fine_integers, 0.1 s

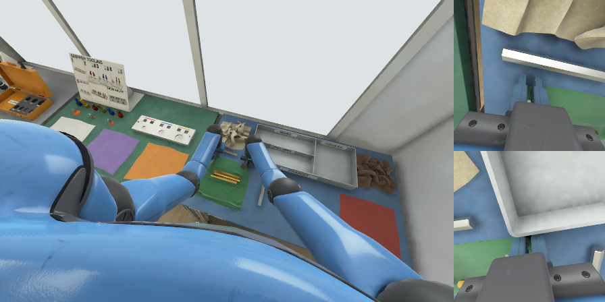R 547 30 13, 0 0 -100, -3 -100 0, 12. L 556 222 13, 1 0 -100, -3 -100 0, 12. Base. Camera 93 19 896, 49 15 -86, 29 -96 0
54750,2966,1315,-31413,404,55,1163,55570,22246,1329,-31408,429,-170,1244,0,0,0

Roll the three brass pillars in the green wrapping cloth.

54677,3247,982,-31410,404,44,578,55538,21932,994,-31424,359,-100,657,-6,-11,-2
